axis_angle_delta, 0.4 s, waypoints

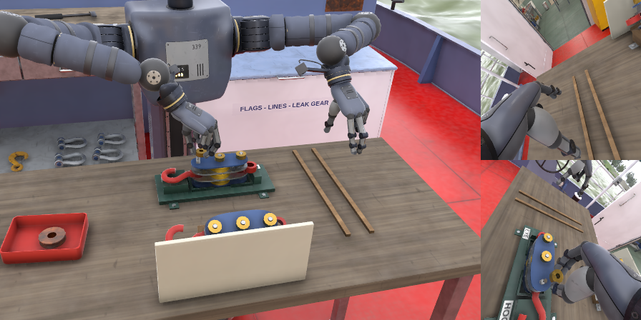R 428 -54 120, 0 0 -100, 48 88 0, 18, tips 15 28 124, 24 63 125, 7 60 125, -10 43 56, -22 42 51. L 511 291 143, 2 0 -100, -99 -13 -2, 96, tips 16 12 123, 24 -106 124, 7 -106 126, -10 -40 66, -21 -39 60. Base. Camera 1387 -341 734, -78 32 -54, 35 93 4

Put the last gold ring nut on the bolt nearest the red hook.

right position: -1.3 -0.4 -0.5; rotation: -0.10 0.57 -0.81 0.2; gripper: 0.3; thumb: 0.1 1.3 -0.3; index: -0.1 -0.6 -0.2; middle: 0.0 -0.5 -0.2; ring: -0.1 0.0 -0.1; little: 0.1 -0.1 0.1
left position: 0.0 0.0 0.0; thumb: 0.0 0.0 0.0; index: 0.0 0.0 0.0; middle: 0.0 0.0 0.0; ring: 0.0 0.0 0.0; little: 0.0 0.0 0.0
base: 0.0 0.0 0.0
